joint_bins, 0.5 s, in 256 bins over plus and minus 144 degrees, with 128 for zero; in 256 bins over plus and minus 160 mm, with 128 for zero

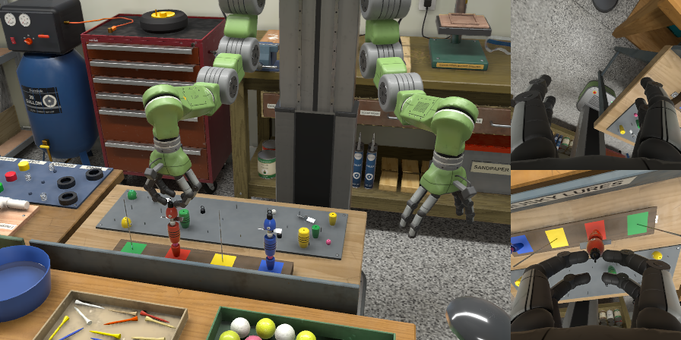R joints 5 16 51 42 127 139 -140, 597 -242 169, 0 0 -100, -14 -99 0, 17, tips 18 -16 130, 18 17 131, -18 16 130, -18 -16 130. L joints 20 5 63 40 127 138 -130, 538 365 162, 0 0 -100, 53 -85 -1, 126, tips 18 74 147, 18 -74 147, -18 -74 147, -18 74 147. Torso joints 825. Base. Camera 1589 222 871, -84 -22 -50, -24 97 -2

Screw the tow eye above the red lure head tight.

128 128 128 128 128 128 128 12 128 131 128 128 122 128 128 124 128 128 133 128 128 128 128 128 128 128 128 255 128 128 128 128 128 128 128 128 128 128 128 128 128 128 128 128
